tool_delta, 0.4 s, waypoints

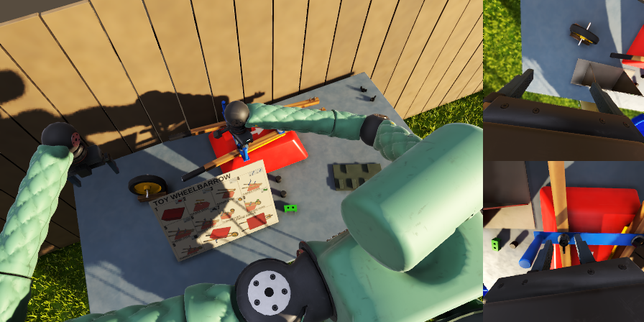R -87 1138 724, 0 100 0, -58 0 82, 42. L -519 899 482, 0 100 0, 94 0 35, 110. Base. Camera 1303, -7 87 50, 100 8 0

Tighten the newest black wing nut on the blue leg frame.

R501500483501500394500 L500500500500500500500
